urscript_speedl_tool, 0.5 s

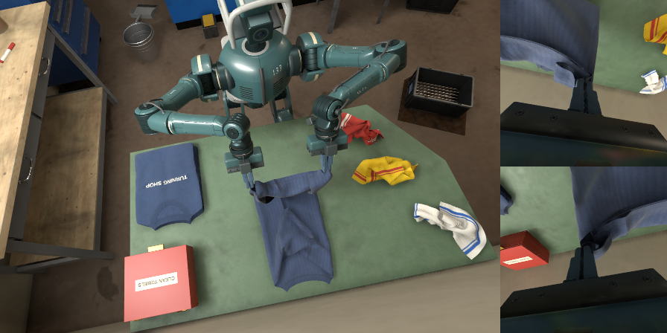R -65 778 265, 9 86 -49, 98 0 18, 3. L 183 777 312, 10 87 -49, 98 -1 19, 4. Base. Camera 1843, -7 92 38, 100 8 0

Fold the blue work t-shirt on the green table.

speedl(in_tool([0.000, 0.000, 0.000, 0.00, 0.00, 0.00]), a=5) # right
rq_move(241) # right
speedl(in_tool([0.000, 0.000, 0.000, 0.00, 0.00, 0.00]), a=5) # left
rq_move(240) # left
set_base([0.063, 0.000, 0.001])
